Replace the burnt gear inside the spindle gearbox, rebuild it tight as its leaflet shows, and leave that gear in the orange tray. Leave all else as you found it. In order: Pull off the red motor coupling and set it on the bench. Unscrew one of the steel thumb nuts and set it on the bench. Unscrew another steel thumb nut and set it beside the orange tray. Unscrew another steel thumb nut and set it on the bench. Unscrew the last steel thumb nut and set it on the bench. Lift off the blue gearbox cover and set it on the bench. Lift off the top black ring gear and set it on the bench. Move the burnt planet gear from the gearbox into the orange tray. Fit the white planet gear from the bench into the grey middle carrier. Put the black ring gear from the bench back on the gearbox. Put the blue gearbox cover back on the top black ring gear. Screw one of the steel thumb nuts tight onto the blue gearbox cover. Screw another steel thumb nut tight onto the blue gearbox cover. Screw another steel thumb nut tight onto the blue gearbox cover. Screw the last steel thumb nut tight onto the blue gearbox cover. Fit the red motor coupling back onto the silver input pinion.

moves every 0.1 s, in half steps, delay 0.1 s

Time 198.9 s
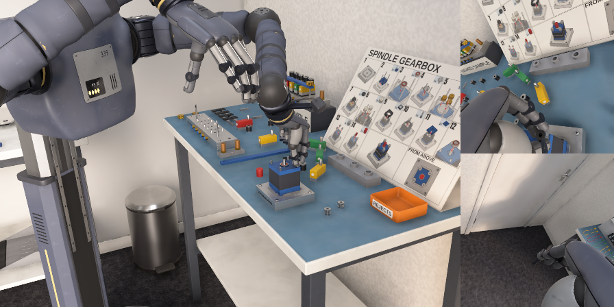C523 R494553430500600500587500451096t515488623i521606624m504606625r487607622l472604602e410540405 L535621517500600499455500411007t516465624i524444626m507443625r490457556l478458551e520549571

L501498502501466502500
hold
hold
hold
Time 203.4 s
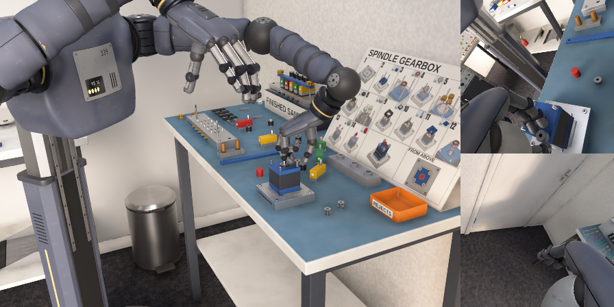C523 R494553430500600500587500451096t515488623i521606624m504606625r487607622l472604602e410540405 L535621517499600500593501463015t515469624i524438625m506438625r490459566l478461560e519555569

L499500503500470500500t499500500i499505500m500505500
L499500503499438498500t500499500i499502500m499500500e507500547
L501500502499408498500t501494498i499502499m500501499l501500499
L501500502500394500500t502489496i499503498m500503498r500500497l501500497e498494596
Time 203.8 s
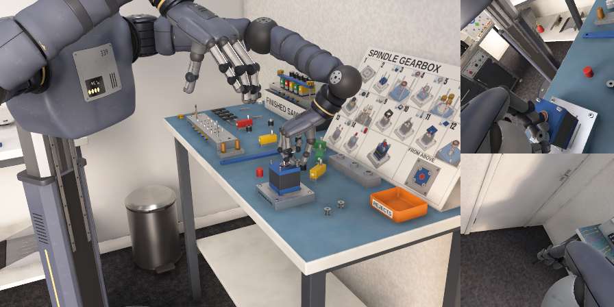C523 R494553430500600500587500451096t515488623i521606624m504606625r487607622l472604602e410540405 L535621517500600500599500489009t514467625i524443626m506442626r490459566l478461560e520555574

L501500502500390500500t502487496i499505498m500505498
L498498501500390500500r500500497l501500497e485488609
L498498501497392499500t502490497r500500497l501500498
Re500500500 L498498501497400499500l500500498e476478586
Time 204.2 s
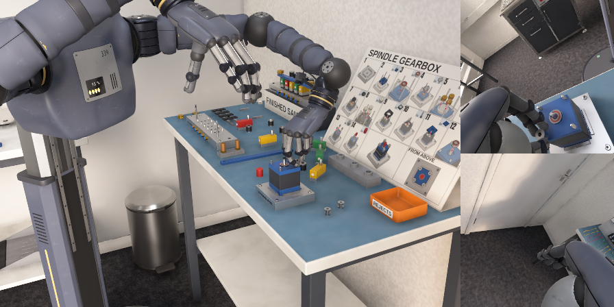C523 R494553430500600500587500451096t515488623i521606624m504606625r487607622l472604602e410541405 L535621517500600501576499565007t515464624i524443625m506442625r490459563l479461557e519554595

L498498501497408499500r500500497l500500498
L500498500500420500500e483460542
L500498500500436500500m500505497r500499497l500499498
L500498500499446498500e492456510
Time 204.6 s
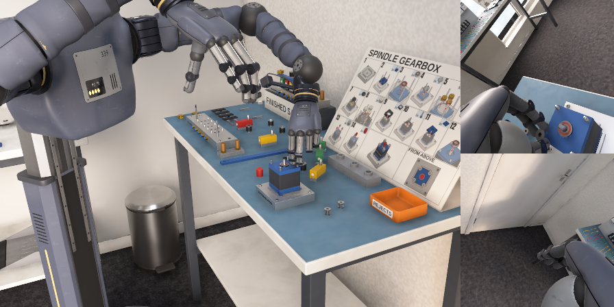C523 R494553431500600500587500451096t515488623i521606624m504606625r487607622l472604602e410540405 L535621517499600501516499599007t515464624i524443625m506442625r490460560l479460554e514548610

L500498500499450498500
L498498501500452500500t501490497r500499498l500499498e495462496
L498498501500452500500e497488502
L497500499500450500500e499516510
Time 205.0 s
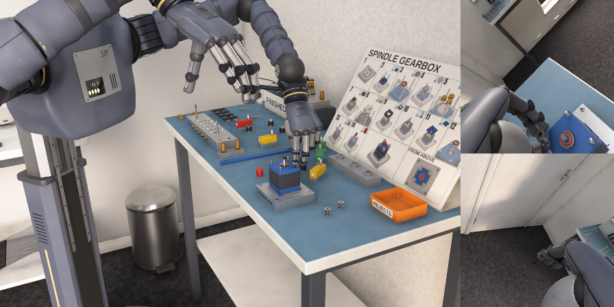C523 R494553430500600500587500451096t515488623i521606624m504606625r487607622l472604602e410540405 L535621517500600501477499597007t515464624i524443625m507442625r490458557l479459552e513539610

L497500499500450500500e502534511
L500498500500450500500e502542508
L500500500500434500500e507544491
L500500500502414499500
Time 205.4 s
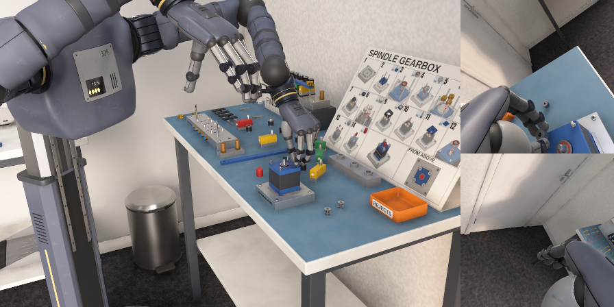C523 R494553431500600500587500451096t515488623i521606624m504606625r487607622l472604602e410540405 L535621517500600500443500582007t515464624i524443625m507441625r490458556l478459551e513545612

L499498498502400499500
L499498498500394500500
L500498500500390500500e525508404
L502498499503390501500
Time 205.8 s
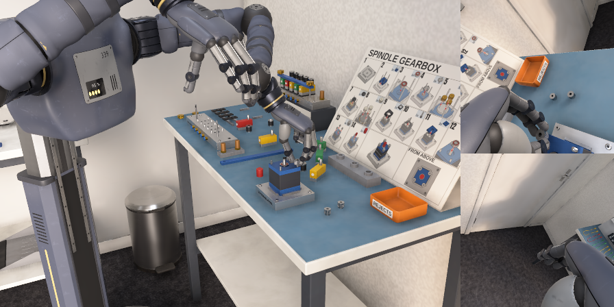C523 R494553430500600500587500451096t515488623i521606624m504606625r487607622l472604602e410541405 L535621517500600499403500524007t515464624i524443625m507442625r490458556l478459551e517550601

L502500499503390501500
L500500500503390501500e507512405
Re501502502 L498500501503390501500e500480405
L498500501503390501500e494454406
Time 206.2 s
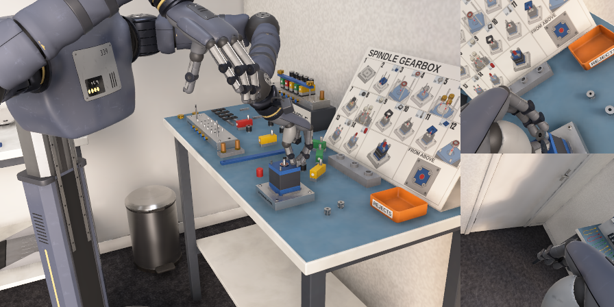C523 R494553430500600500587500451096t515488623i521606624m504606625r487607622l472604602e410540405 L535621517500600499417499445007t515465624i524443625m507442624r490458556l478459551e520553581

L500498500503406501500e491456424
L500498500503436501500e492474454
L498498501501466502500e495486475
hold
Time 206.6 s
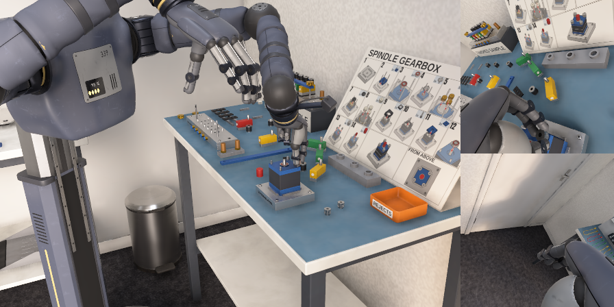C523 R494553430500600500587500451096t515488623i521606624m504606625r487607622l472604602e410540405 L535621517500600500470501405007t515465624i524443625m507442624r490458556l478459551e519545566

L498498501500498500500
hold
hold
Lt501495498i499503499m500502499
L498496501500506500500t500501500i500501500m500501500
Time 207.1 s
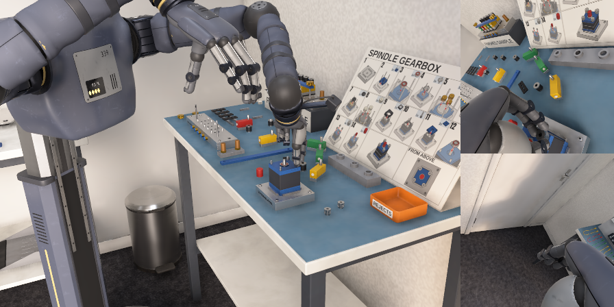C523 R494553430500600500587500451096t515488623i521606624m504606625r487607622l472604602e410540405 L535621517500600500476500403007t515465624i524443625m507442624r490458556l478459551e518545564

L498494501500518500500t500502500i500498500m500498500
L498492501498536501500t500502500i500497500m500497500
L500494500498566501500t500503500i500497500m500497500e501474530
L500498500500594500500t500502500
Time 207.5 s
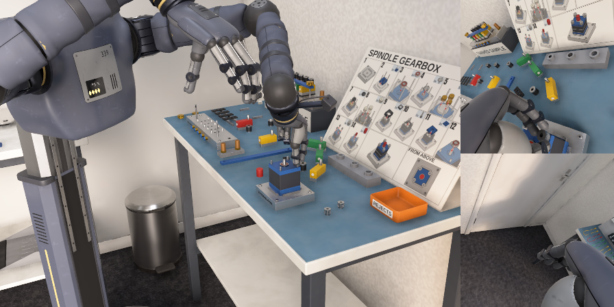C523 R494553430500600500587500451096t515488623i521606624m504606625r487607622l472604602e410540405 L535620517500600500462500408012t515467624i524441626m507440625r490458556l478459551e519543566

L498500501500606500500i500497500r500501502l500501501
L499500503500606500500l501503503e500474574
L499498503500606500500m500499500r500501506l500502505
L498500501498608501500r500501504
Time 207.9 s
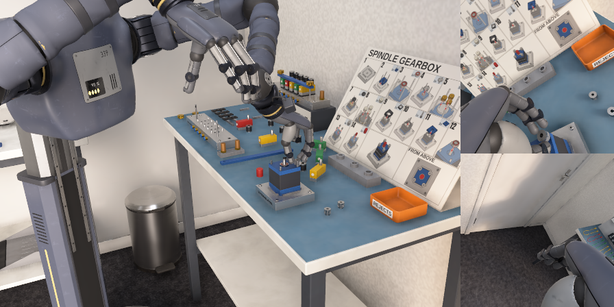C523 R494553430500600500587500451096t515488623i521606624m504606625r487607622l472604602e410540405 L535620517500600501408500460016t515469624i524437626m507438625r491459558l478460552e519537579

L498500501498608501500l500500502e487514609
L501500502498606501500r500500502l501500502
L501500502498600501500e478502582
L501500502498592501500r500500502
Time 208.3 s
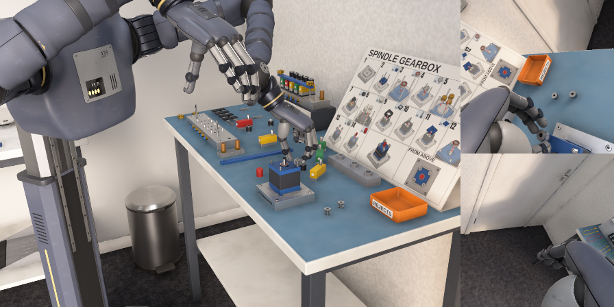C523 R494553430500600500587500451096t515488623i521606624m504606625r487607622l472604602e410540405 L535620517499600501408499540017t515469624i524437626m507437625r491460562l479461556e516538600

L503498501498578501500r499500502l500500502e484482537
L503498501496558500500
L502498499498546501500r500500502
L503500501500544500500
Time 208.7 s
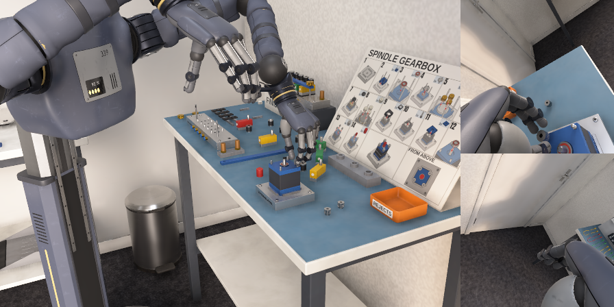C523 R494553430500600500587500451096t515488623i521606624m504606625r487607622l472604602e410540405 L535620517500600501447499585017t515469624i524437626m507437625r490460565l479461559e513535609

L504500500498544501500r500500501e499502503
L503500501500546500500e503542517
L500500500500550500500
L501500502500552500500e504558514
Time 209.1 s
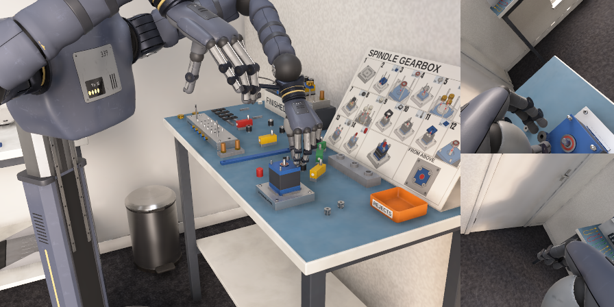C523 R494553430500600500587500451096t515488623i521606624m504606625r487607622l472604602e410540405 L535620517500600501478499598017t515469624i524437626m507437625r490460566l479461559e513537610

L501500502498550501500
L500500500500560500500
L499500498499576498500e515530466
L499500498498588501500
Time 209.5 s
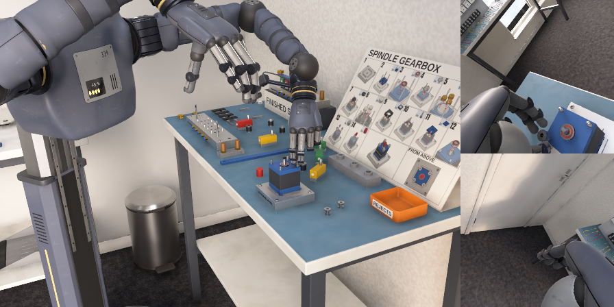C523 R494553431500600500587500451096t515488623i521606624m504606625r487607622l472604602e410540405 L535620517500600501519499598017t515469624i524437626m507437625r490460566l479461559e514548610

L502500499500598500500
L502502499500606500500e522516406
L501502497500610500500
L501500497502610499500
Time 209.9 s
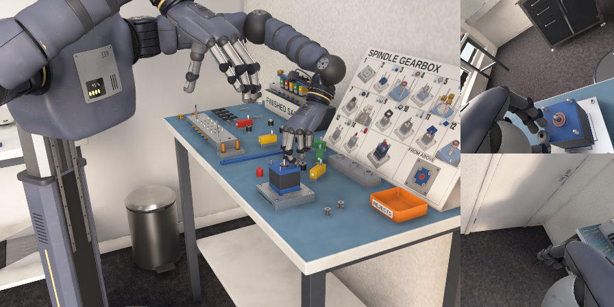C523 R494553431500600500587500451096t515488623i521606624m504606625r487607622l472604602e410540405 L535620517500600500580500560017t515469624i524437626m507437625r490460566l479461559e519553594

L500504500502608499500e504504396
L500504500502602499500
L500502500502576499500
L501502502503546498500
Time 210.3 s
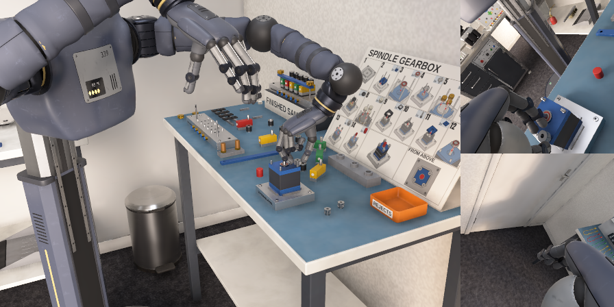C523 R494553430500600500587500451096t515488623i521606624m504606625r487607622l472604602e410540405 L535621517499600499599501483017t515469624i524437626m507437625r490460566l479461559e520555573

L501502502502522496500
L503502501501506497500
Le500490496
L500500500
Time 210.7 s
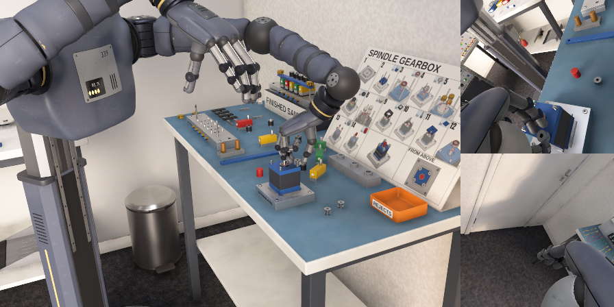C523 R494553430500600500587500451096t515488623i521606624m504606625r487607622l472604602e410540405 L535621517500600500593500463017t515469624i524437626m507437625r490460566l479461559e519555569

hold
Lt500496500i500506499m500504500
L501500502500498500500
L501500502500494500500t500496500i500505500m500504500
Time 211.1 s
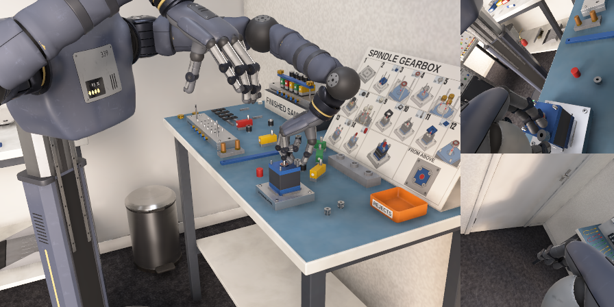C523 R494553430500600500587500451096t515488623i521606624m504606625r487607622l472604602e410540405 L535621517500600500593500463015t515468624i524438625m507438625r490460566l479461559e519554568

L500500500500484500500t500501500m500504500
L498500501500468500500t501500500i499500500m499500500
L498500501500436500500t501495498i499502499m499501499r500500499
L501500502500406500500t501490497i499503498m500503498r500500497l500499498e503500580
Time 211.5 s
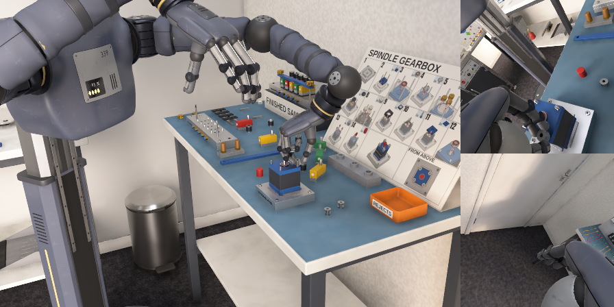C523 R494553430500600500587500451096t515488623i521606624m504606625r487607622l472604602e410540405 L535621517500600500597500476010t515467625i524442626m506442625r490460566l479461559e520554571

L501500502500392500500l501500497
L499498503500390500500t502491498i499505499m500503499r500500497l501499497e493492606
L498498504499390498500t503490498r500500497l501499498
L498498501499392498500t503490497i499506498m499504498r500500497l501500498e478482601
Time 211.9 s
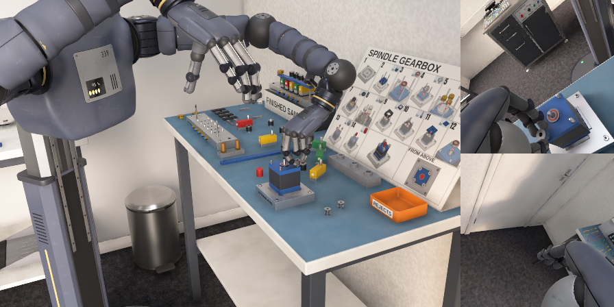C523 R494553430500600500587500451096t515488623i521606624m504606625r487607622l472604602e410540405 L535621517500600501587499550008t514465624i524442625m506442624r490460563l479461557e520554590

L498498501497402499500r500500497l500500498
L497500502497410499500l500500498e480470560
L497500499498422501500r500499497l500500498
L497498499500438500500e490456518
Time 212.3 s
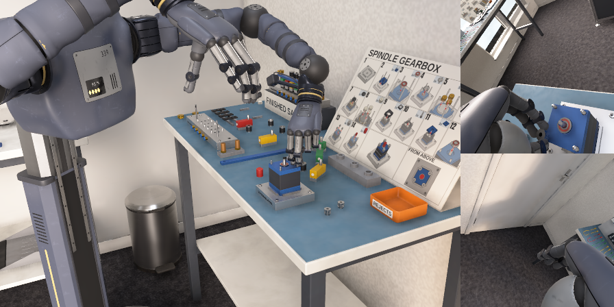C523 R494553431500600500587500451096t515488623i521606624m504606625r487607622l472604602e410540405 L535621517500600501528499596007t514464624i524442625m505443624r490460559l479460554e515549608

L497498499499448498500t504490497r500499498l500499498
L497498499499452498500
L497498499500452500500
L497500499500452500500r499499499l500499499e498482497
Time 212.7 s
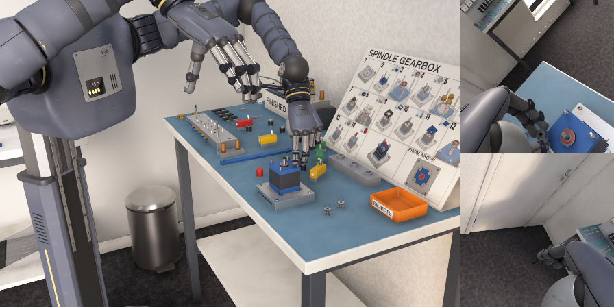C523 R494553430500600500587500451096t515488623i521606624m504606625r487607622l472604602e410540405 L535621517500600500486500599007t514465624i524442625m505443624r490459557l478459552e513540611

L496500500500454500500e499516510
L496500500502452499500e501532509
L497500499502450499500e503540505
L497498499502438499500e507546496
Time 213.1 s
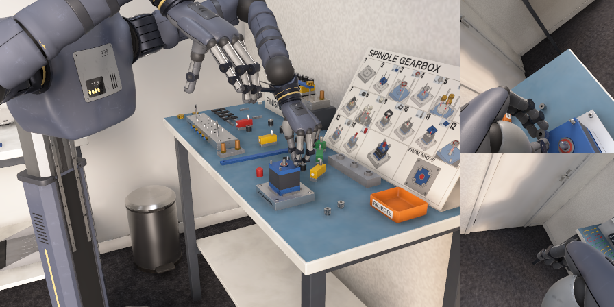C523 R494553430500600500587500451096t515488623i521606624m504606625r487607622l472604602e410540405 L535621517499600500451499587007t514464624i524442625m505442624r490458556l478458551e513541611

L500498500502418499500
L499500498501402497500
L499500498501394497500e527512419
L501498497502392499500
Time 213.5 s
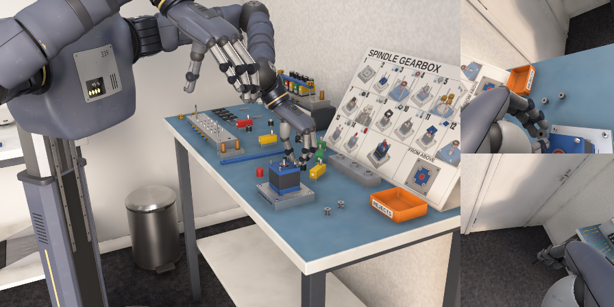C523 R494553431500600500587500451096t515488623i521606624m504606625r487607622l472604602e410540405 L535621517499600500411499545007t515464624i524441625m505443624r490458556l478458551e516548606

L502500499503392498500e520512396
L502500499503390498500i498507498m501502500r500499500
L502498499503390498500e507520405
Re500496500 L500500500503390501500t500491497m500501500e500494409
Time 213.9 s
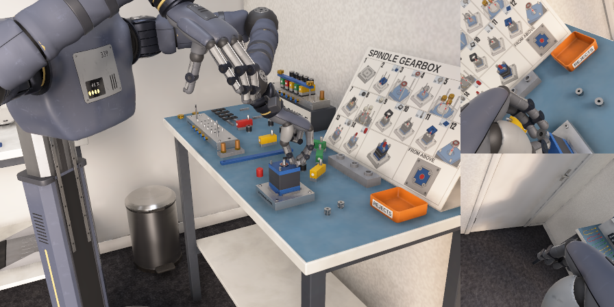C523 R493553430500600500587500451096t515488623i521606624m504606625r487607622l472604602e410540405 L535621517500600499406499465007t516464624i524441625m506444624r490458556l478458551e520552586

L500498500503390501500e494462411
L502494499503404501500e491454424
L502492499503434501500e491468449
L501494502503462501500e495484475
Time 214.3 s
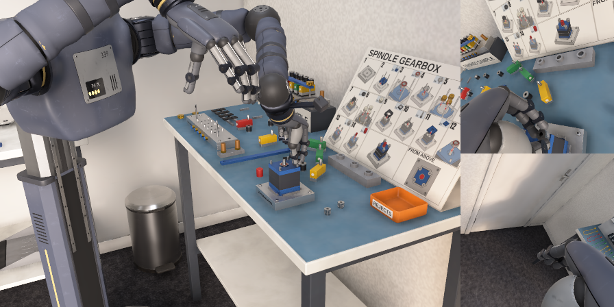C523 R494553430500600500587500451096t515488623i521606624m504606625r487607622l472604602e410540405 L535621517500600499460499409007t516464624i524441625m506443624r490457556l478458551e519546568

hold
L501500502500498500500
L500500500500500500500
hold
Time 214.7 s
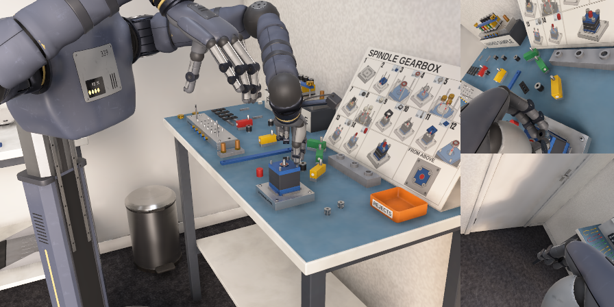C523 R494553430500600500587500451096t515488623i521606624m504606625r487607622l472604602e410540405 L535620517500600500476500403007t516464624i524441625m506443624r490457556l478458551e519545565

L500494500
L500484500t499491498m500502499e497480495
L507478505500512500500e495460503
L521476513500538500500e497458523
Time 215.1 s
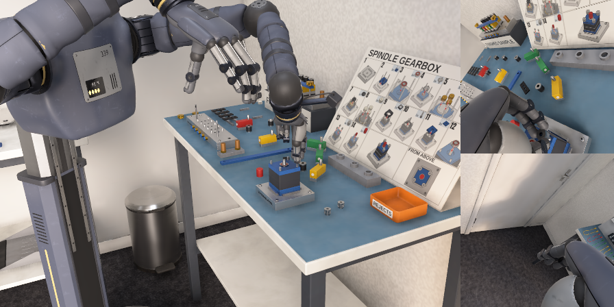C523 R494553430500600500587500451096t515488623i521606624m504606625r487607622l472604602e410540405 L535619517500600500476500403007t515464624i524441625m506443624r490457556l478458551e518543565

L536480523500562500500
L550490531500576500500
L559496533500584500500
L561500534500588500500
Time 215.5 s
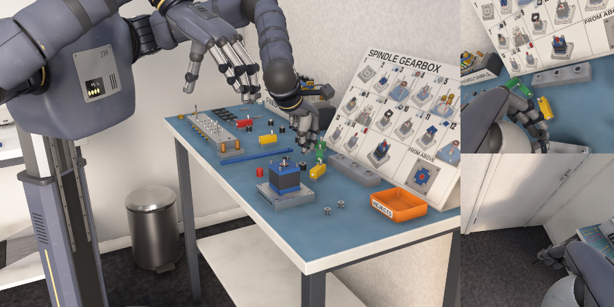C523 R494553430500600500587500451096t515488623i521606624m504606625r487607622l472604602e410540405 L543615521500600500438500421007t515464624i524441625m506443624r490457556l478458551e518536574

L560500535497590499500
L556504532497590499500
L549510529499588498500e483530605
L543520526499588498500e479540598
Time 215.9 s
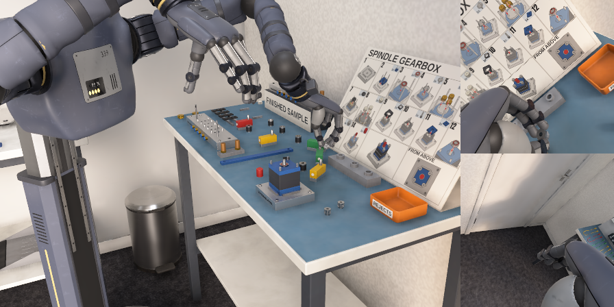C523 R494553430500600500587500451096t515488623i521606624m504606625r487607622l472604602e410540405 L556615528499600500402499478007t515464624i524441625m506443624r490457556l478458551e517536596

L535528521498588501500
L527536514498584501500
L519540509497576499500
L510540506497564499500e495510515
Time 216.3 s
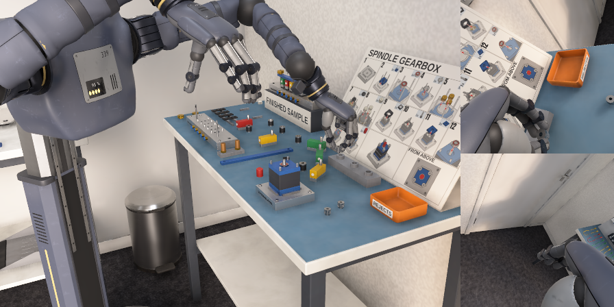C523 R494553431500600500587500451096t515488623i521606624m504606625r487607622l472604602e410540405 L564621533499600501410499543007t514464624i524441625m506443624r490457556l478458551e513543612

L505538504497554499500
L504536502497550499500
L503536501500548500500e503542501
Re500500500 L502536499500550500500e500566504
